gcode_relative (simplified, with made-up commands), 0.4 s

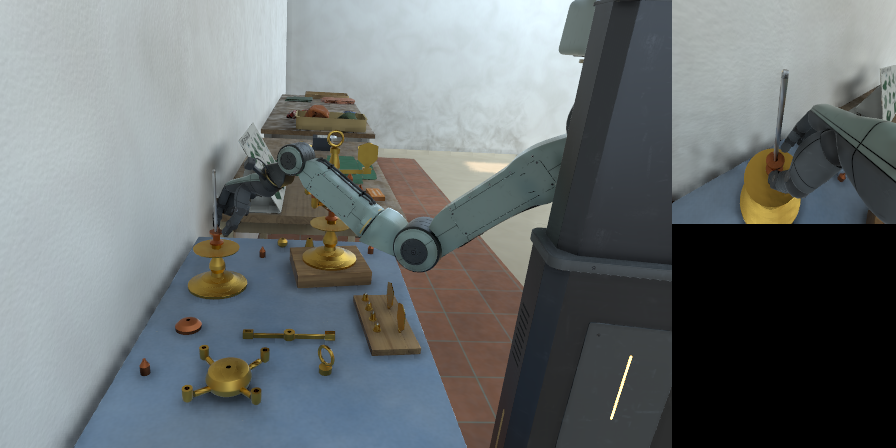R 291 750 165, -30 38 -88, 73 68 5, 22, tips 21 28 149, 20 85 150, 8 54 77, -13 51 68. Base. Camera -787 351 602, 93 10 -35, 13 -99 5

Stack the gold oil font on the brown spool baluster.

G91 G1 X-40.4 Y-67.4 Z9.6 A0.0 B-2.2 C8.3 S47.1
M100 (thumb) -0.5 -13.4 0.1
M100 (index) -0.8 14.5 0.1
M100 (middle) 0.0 -0.1 8.3
M100 (ring) 0.1 -1.0 6.9
